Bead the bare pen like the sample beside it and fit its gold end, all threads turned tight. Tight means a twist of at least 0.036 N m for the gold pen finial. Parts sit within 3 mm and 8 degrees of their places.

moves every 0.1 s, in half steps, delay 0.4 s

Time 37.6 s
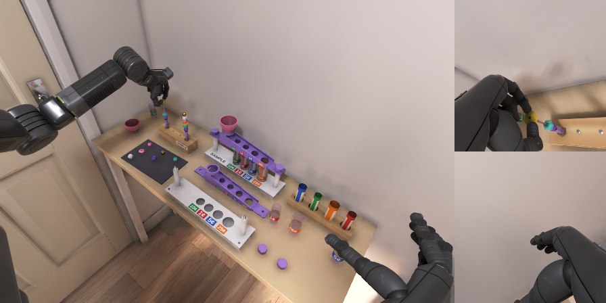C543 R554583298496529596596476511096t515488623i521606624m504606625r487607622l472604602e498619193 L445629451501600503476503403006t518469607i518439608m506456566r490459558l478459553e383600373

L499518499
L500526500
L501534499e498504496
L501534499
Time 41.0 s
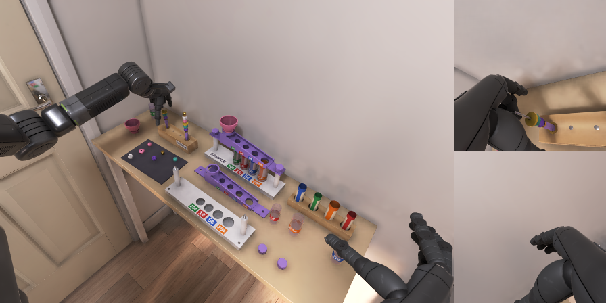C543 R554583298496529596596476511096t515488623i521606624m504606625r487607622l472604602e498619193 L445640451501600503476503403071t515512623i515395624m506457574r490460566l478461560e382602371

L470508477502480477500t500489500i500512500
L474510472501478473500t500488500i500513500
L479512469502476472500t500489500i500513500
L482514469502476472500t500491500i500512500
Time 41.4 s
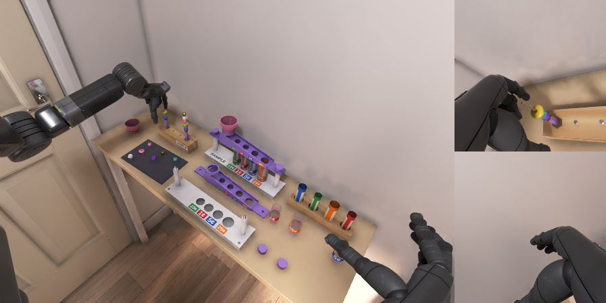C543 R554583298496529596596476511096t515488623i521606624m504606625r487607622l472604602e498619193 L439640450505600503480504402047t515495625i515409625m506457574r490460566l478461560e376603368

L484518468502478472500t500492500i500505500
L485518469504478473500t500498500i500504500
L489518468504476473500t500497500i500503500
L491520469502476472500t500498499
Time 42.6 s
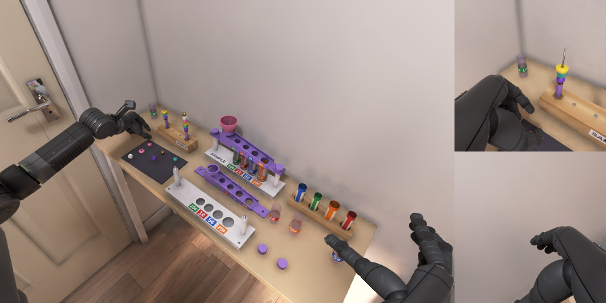C543 R553583298496529596596476511096t515488623i521606624m504606625r487607622l472604602e498619193 L431651434554580524533506406013t515473624i515434625m506457573r490460565l479461559e371625331

L500504500501494493500
L501500501
hold
hold
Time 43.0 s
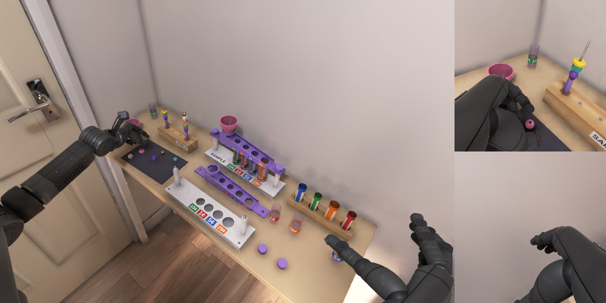C543 R553583298496529596596476511096t515488623i521606624m504606625r487607622l472604602e498619193 L431657432563570534546501411015t515475624i515432625m506457574r490460566l479461559e377628323

hold
hold
hold
L501500501
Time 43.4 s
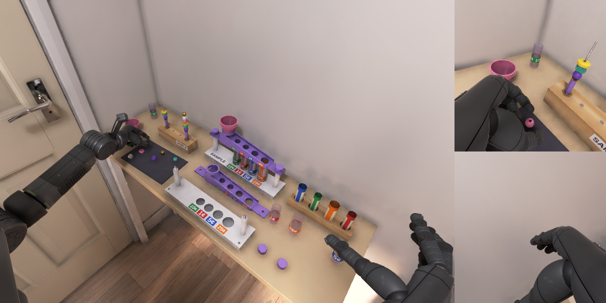C543 R553583298496529596596476511096t515488623i521606624m504606625r487607622l472604602e498619193 L431657432564569535547500412015t515475625i515432625m506457574r490460566l479461559e378628322

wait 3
L497506509
L493512513
L495518511
L497520506499500499500
L500520503e496498504
L501514501
L500508500
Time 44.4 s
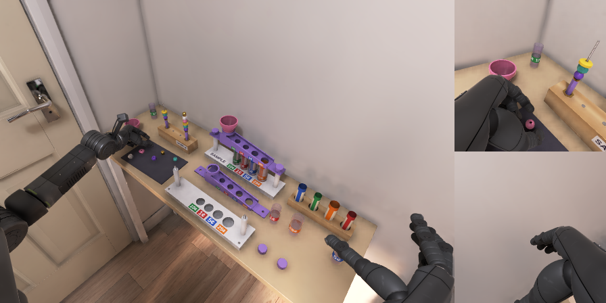C543 R554583298496529596596476511096t515488623i521606624m504606625r487607622l472604602e498619193 L430659434564569535547500412015t515475625i515432625m506457574r490460566l479461559e377628324

hold
hold
hold
Lt499500500
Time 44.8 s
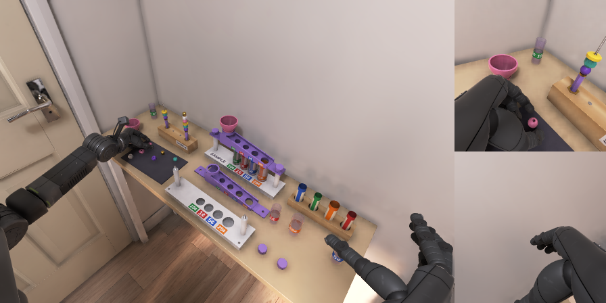C543 R553583298496529596596476511096t515488623i521606624m504606625r487607622l472604602e498619193 L430662434565568534547500412015t515475625i515432625m506457574r490460566l479461559e377628325

hold
L500500500
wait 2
Lt499494500i500503501
hold
Li500504500
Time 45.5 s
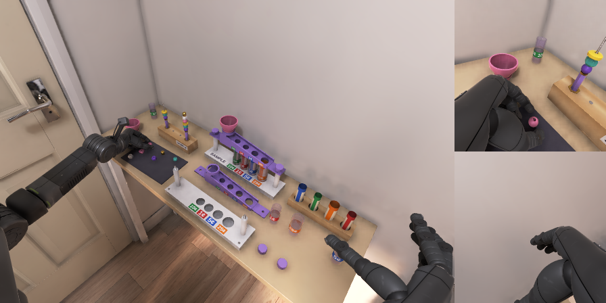C543 R553583298496529596596476511096t515488623i521606624m504606625r487607622l472604602e498619193 L430663434565568534547499412015t516475625i515432625m506457574r490460566l479461559e377628324

Lt499495500i500506500
Lt499495500i500506500
Lt499495500i500505500
Lt499494500i501507500
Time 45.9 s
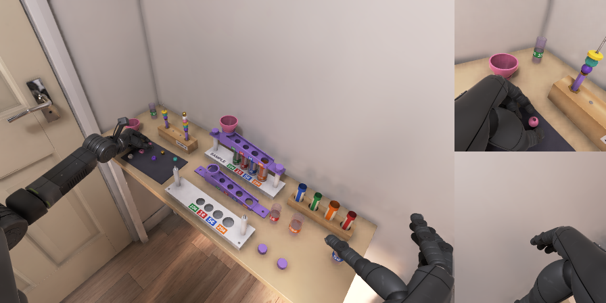C543 R553583298496529596596476511096t515488623i521606624m504606625r487607622l472604602e498619193 L430663434565568534547499412009t516470625i516434626m506457574r490460566l479461559e377628324

Lt499497499i500504499
Lt499495498i501506498m500500498r500500498l500500499
Lm500500497r500500497l500500497
hold
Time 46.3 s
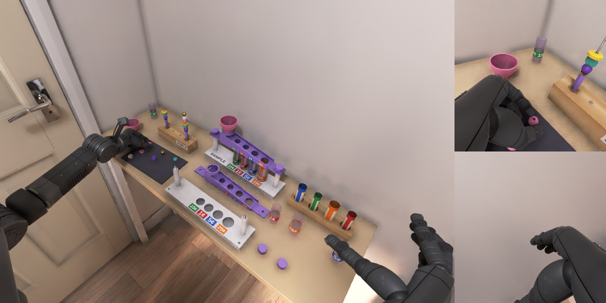C543 R553583298496529596596476511096t515488623i521606624m504606625r487607622l472604602e498619193 L429663434564568534547499412004t516467625i515439626m506457574r490460566l479461559e377628324

L501496501i500504499m500500497r500500497
L501486501m500500497l501499498
L501476501
L502464504t501495499m500500498r500499498
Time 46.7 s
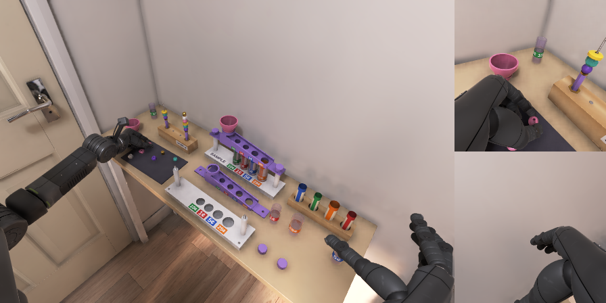C543 R554583298496529596596476511096t515488623i521606624m504606625r487607622l472604602e498619193 L430663434564568534547499412003t516467625i516441626m506457572r490460564l478461558e377628324

L503450506
L505432513501502501500
L507416518500504500500
L510410524500504500500e486484547
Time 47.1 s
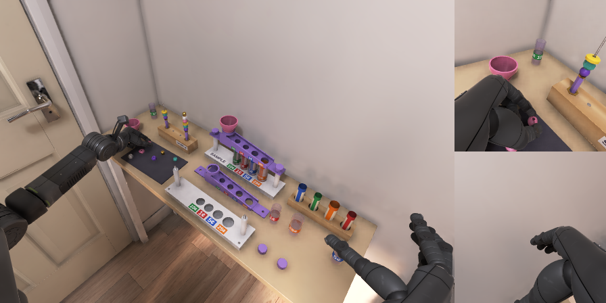C543 R553583298496529596596476511096t515488623i521606624m504606625r487607622l472604602e498619193 L430660434564568534547499412003t515466625i516440626m506456569r490460562l479460555e376628325

L515408528500504500500e491482555
L521414533500504500500e501480559
L526424536500504500500e513480559
L531440535500504500500e520482555
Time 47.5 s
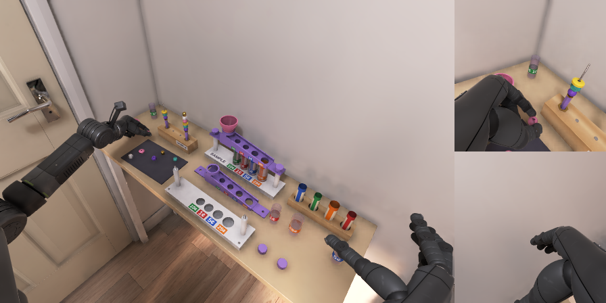C543 R553583298496529596596476511096t515488623i521606624m504606625r487607622l472604602e498619193 L430645437565568533546500411003t516466625i515440626m506456569r490459561l479460555e374626331

L530460529e521486542
L527476521500502500500
L520488514500502500500
L511498505
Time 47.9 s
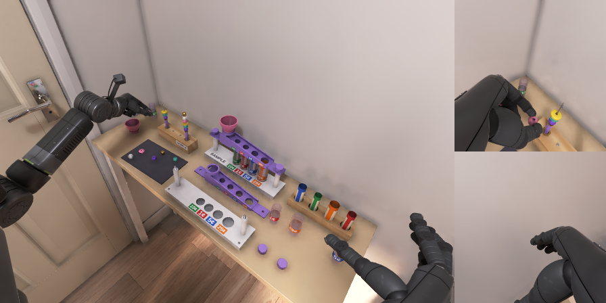C543 R553583298497529596596476511096t515488623i521606624m504606625r487607622l472604602e498619193 L435629444566568532544500410003t516466625i515440626m506456569r490459561l479460555e376622343

hold
hold
hold
hold
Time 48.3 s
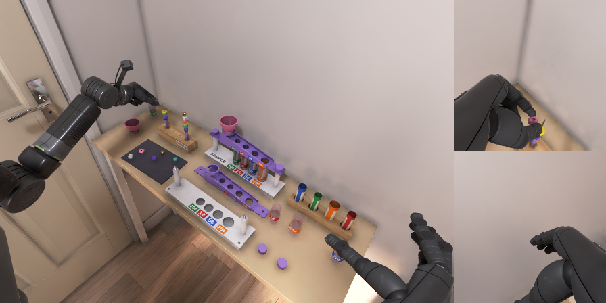C543 R554583298496529596596476511096t515488623i521606624m504606625r487607622l472604602e498619193 L440625448566569531542500409003t516466625i515440626m506456569r490459561l479460555e379620348

L511496505
L522496512
L523498514
L520500511
L513502507
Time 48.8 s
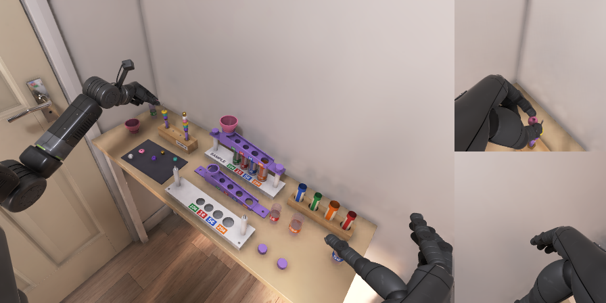C543 R553583298496529596596476511096t515488623i521606624m504606625r487607622l472604602e498619193 L440625448566568531542500409003t516466625i515440626m506456569r490459561l479460555e380620348

L507502504
L501506501
L501508499
L500510497
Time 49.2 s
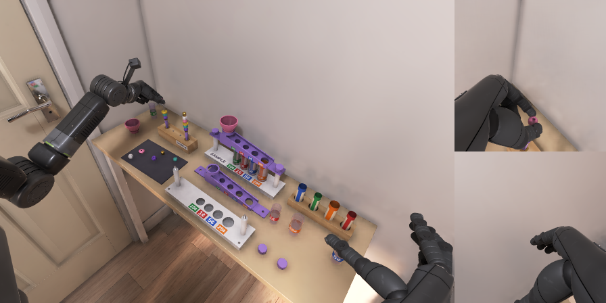C543 R554583298496529596596476511096t515488623i521606624m504606625r487607622l472604602e498619193 L444625451566569531542500409003t516466625i515440626m506456569r490459561l479460555e384620350

L500512500
L500518500
L500524500
L500526500
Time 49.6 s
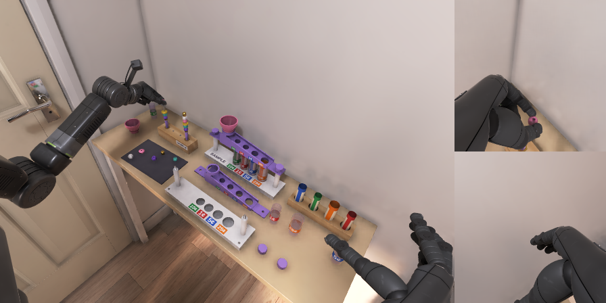C543 R554583298496529596596476511096t515488623i521606624m504606625r487607622l472604602e498619193 L445627451566568531542500409003t516466625i515440626m506456569r490459561l479460555e384620350

L500522500
L501514499
L501510499
hold
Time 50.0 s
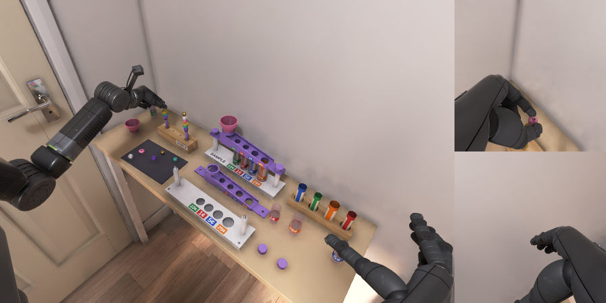C543 R554583298496529596596476511096t515488623i521606624m504606625r487607622l472604602e498619193 L445631451566569531542500409003t516466625i515440626m506456569r490459561l479460555e384621348

hold
hold
hold
hold
